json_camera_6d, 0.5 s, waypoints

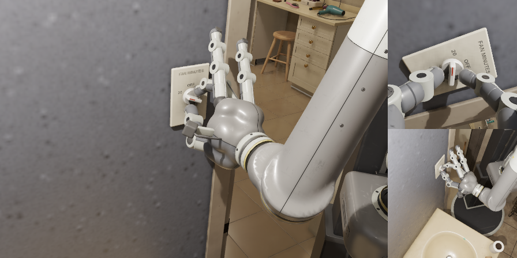R 8 -50 717, -45 -45 77, 39 -87 -29, 18, tips 0 -23 176, 30 125 157, 0 18 178, -30 125 157. Camera 1560, 5 -87 -49
{"arm": {"position": [0.008, -0.050, 0.717], "rotation": [-0.803, -0.177, -0.568, 0.395, -0.873, -0.286], "gripper": 0.018, "thumb": [0.000, -0.023, 0.176], "index": [0.030, 0.125, 0.157], "middle": [0.000, 0.018, 0.178], "ring": [-0.030, 0.125, 0.157]}}

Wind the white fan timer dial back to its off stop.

{"arm": {"position": [0.007, -0.050, 0.717], "rotation": [-0.807, -0.171, -0.565, 0.387, -0.876, -0.288], "gripper": 0.010, "thumb": [0.000, -0.016, 0.176], "index": [0.030, 0.125, 0.157], "middle": [0.000, 0.017, 0.178], "ring": [-0.030, 0.125, 0.157]}}
